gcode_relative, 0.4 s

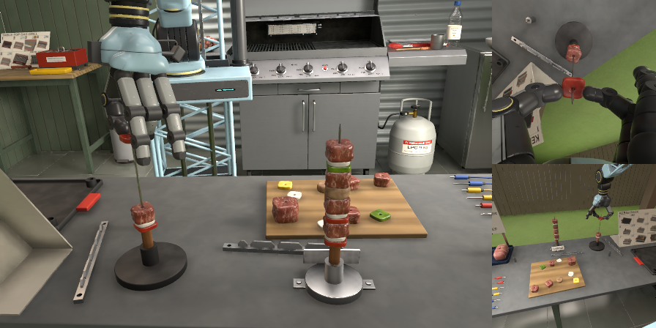R 826 2 1065, 10 -11 -99, 77 64 0, 28, tips 0 -29 158, 30 98 175, 0 23 160, -30 96 176. Base. Camera 1487 181 1278, -92 1 -38, 3 100 -5

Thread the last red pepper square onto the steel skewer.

G91 G1 X-0.1 Y-0.6 Z-42.2 A-11.6 B-9.3 C0.8 S12.4
M100 (thumb) 0.0 1.1 -0.1
M100 (index) 0.0 -2.0 0.2
M100 (middle) 0.0 -1.3 -0.1
M100 (ring) 0.0 -1.2 0.3
